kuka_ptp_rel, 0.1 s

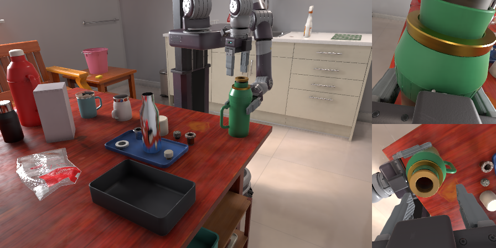R joints 20 18 25 118 -2 19 -10, 344 -295 1007, -1 -1 -100, -12 -99 1, 70. L joints -43 83 29 53 -49 -67 12, 360 -299 862, 3 -98 -21, -100 -3 0, 87. Torso joints 811. Base. Camera 894 -1172 1252, -62 66 -41, 74 67 -3

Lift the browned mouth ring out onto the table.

R: PTP_REL {A1 -0.81, A2 0.15, A3 -0.23, A4 -0.41, A5 0.04, A6 0.48, A7 0.77}
L: GRIP(73.0)
